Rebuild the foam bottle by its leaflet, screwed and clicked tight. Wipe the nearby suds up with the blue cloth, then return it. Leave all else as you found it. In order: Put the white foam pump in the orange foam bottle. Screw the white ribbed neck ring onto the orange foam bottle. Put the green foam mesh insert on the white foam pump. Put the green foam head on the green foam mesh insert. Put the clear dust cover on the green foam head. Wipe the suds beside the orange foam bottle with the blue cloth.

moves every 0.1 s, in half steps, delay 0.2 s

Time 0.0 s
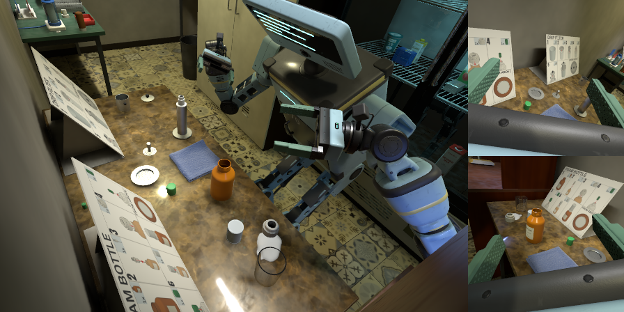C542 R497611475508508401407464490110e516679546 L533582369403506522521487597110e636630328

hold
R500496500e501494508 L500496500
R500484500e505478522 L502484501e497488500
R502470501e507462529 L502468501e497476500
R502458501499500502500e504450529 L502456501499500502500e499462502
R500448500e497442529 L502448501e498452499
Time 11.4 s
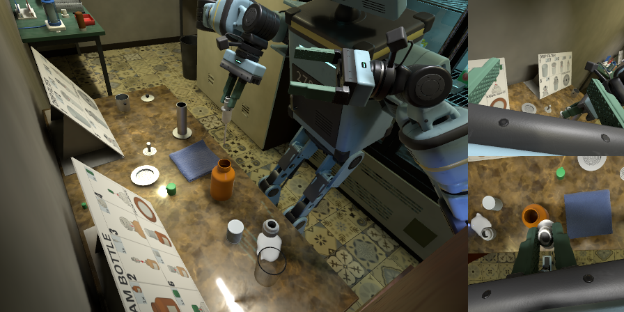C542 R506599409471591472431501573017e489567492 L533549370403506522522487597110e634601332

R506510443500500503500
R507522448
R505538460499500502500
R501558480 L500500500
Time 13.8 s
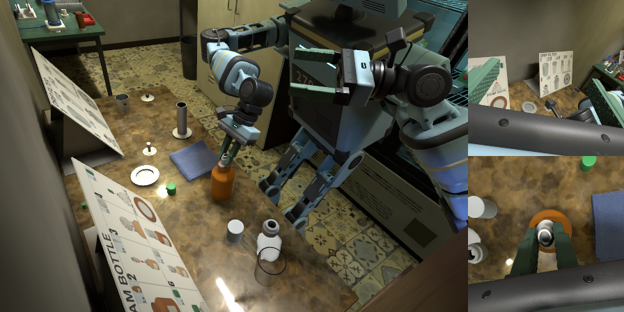C542 R508638395469591471431500573034e494587482 L533551369403508521520486597110e635601332

L505566497506488474500
L507578495507486470497
L508582496506484468500
R500498500 L509582495507484467497
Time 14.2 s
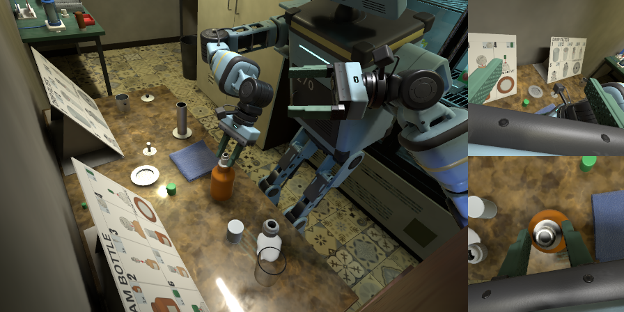C542 R508638395469591471431500573039e494587482 L534565368404525514508478597101e640599332

R500482500 L509582495508484468500
R500466503500498500503 L508582496508484468497
R499460504496494502500 L508582496507486467500
R496464507489490504508 L509582495507486467496
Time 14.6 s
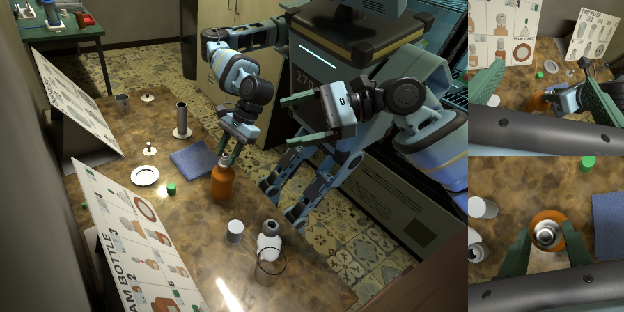C542 R508634395469591471431500572041e493585482 L536583367412547504490473596095e641598332

R497486510485482506500 L511580496506484468500
R497508510481476507507 L513580497506484468497
R497524510478476508500 L511580499507486467500
R497530510477476509506e483528558 L511582499507486467497
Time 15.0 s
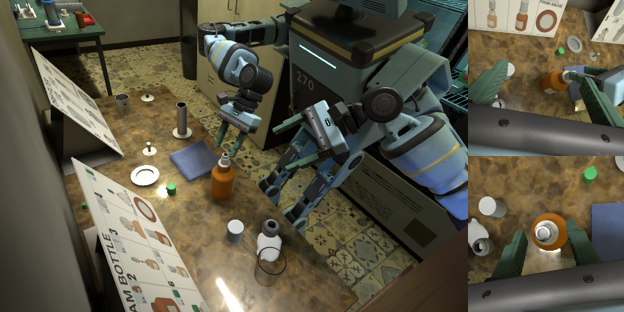C542 R508630397470585457422504563056e489585490 L538601366426567498472472592088e637600332

R497534513478474508500e484530560 L513580497507484467500
R498532514478474508507e487534562 L513580497508484468497
R498534514478476508500 L513580497508484468500
R498530512477474509506 L514576499506484468497
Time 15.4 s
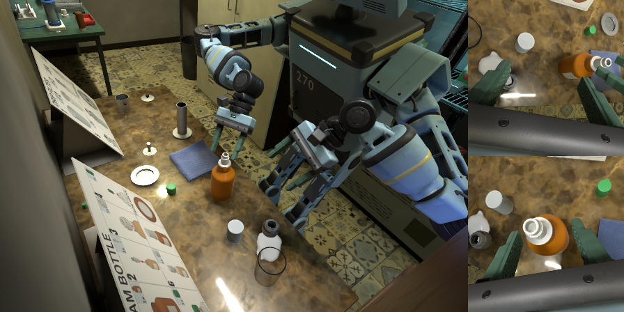C542 R507638400475575438412509546069e486592503 L541619366445584495455476586082e631606333

R498534514478474508500 L514578499506484468500
R500532516476474506507 L514578499507486467497
R500530516476474506500 L514578499507486467500
R500532516478476508506 L513576500507484470497
